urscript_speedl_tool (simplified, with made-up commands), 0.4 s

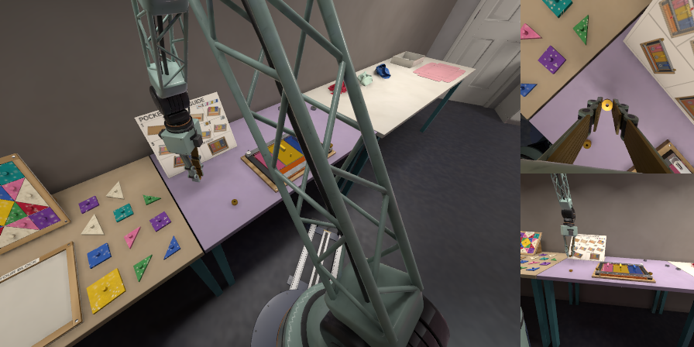R -271 604 545, -1 100 -1, 21 1 98, 25. Base. Head -13 48. Camera 705, 0 74 67, 100 0 0

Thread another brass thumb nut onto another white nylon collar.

speedl(in_tool([-0.123, 0.163, -0.022, 0.00, 0.00, -1.27]), a=5)
rq_move(233)
set_base([0.000, 0.000, 0.000])
set_head([0.00, 0.00])
